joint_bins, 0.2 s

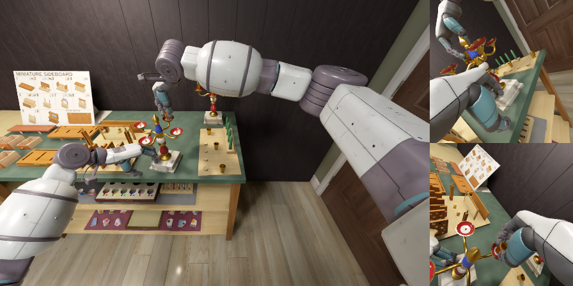R joints 118 38 -82 95 62 -72 51, 855 -96 227, 0 1 -100, 99 14 0, 12, tips 14 42 152, 34 71 153, 8 78 154. L joints 65 28 -31 94 79 -65 -41, 769 41 43, 13 -34 -93, -30 88 -36, 61, tips 22 -17 153, 30 -99 155, 6 -99 155. Torso joints 417. Base. Head -24 40. Camera 217 -35 560, 71 -32 -63, -41 -91 0

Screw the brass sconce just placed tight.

128 128 128 128 128 128 128 25 124 122 130 128 131 129 128 132 129 128 128 128 128 128 128 128 99 128 128 128 128 128 128 128 128 128 128 128 128 128 128 128
